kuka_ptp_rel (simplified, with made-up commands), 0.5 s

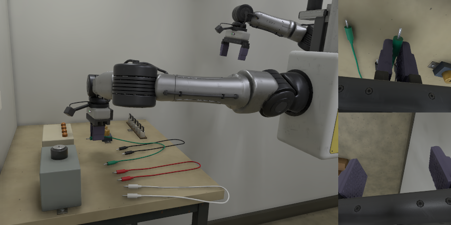R joints 115 8 -84 78 -69 96 -32, 504 59 357, 7 12 -99, 96 27 10, 94. L joints 30 95 -39 92 -89 81 -80, 376 652 77, 0 4 -100, 98 17 0, 11. Torso joints 221. Base. Camera -586 781 405, 90 -36 -24, -36 -93 5

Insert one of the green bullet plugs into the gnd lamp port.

R: PTP_REL {A1 -0.01, A2 0.01, A3 0.00, A4 0.05, A5 0.00, A6 -0.02, A7 0.03}
L: PTP_REL {A1 1.20, A2 -6.46, A3 2.55, A4 -9.16, A5 -4.78, A6 2.84, A7 -13.94}
L: GRIP(0.2)
